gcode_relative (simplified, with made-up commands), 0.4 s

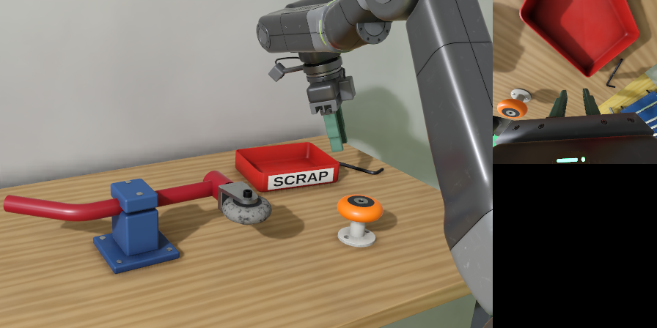R 657 -153 98, -16 -24 -96, 72 -70 5, 30. Base. Camera -215 488 476, 82 -43 -37, -45 -89 4

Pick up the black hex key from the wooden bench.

G91 G1 X58.8 Y-65.7 Z-23.5 A8.8 B-6.9 C-10.7 S30.0
